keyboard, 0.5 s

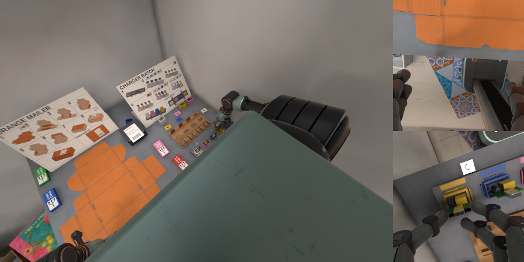R 153 750 478, -6 100 2, -88 -4 -47, 25, tips 0 -24 146, 12 27 147, -12 10 146. L -333 675 -110, 0 100 0, 72 0 69, 126, tips 0 75 145, 12 -74 147, -12 -74 147. Base. Camera 816, 0 86 50, 100 0 0

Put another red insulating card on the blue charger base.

R> a13 r29 w4 z24 thumb 0 -8 0 index 0 5 0 middle 0 19 1
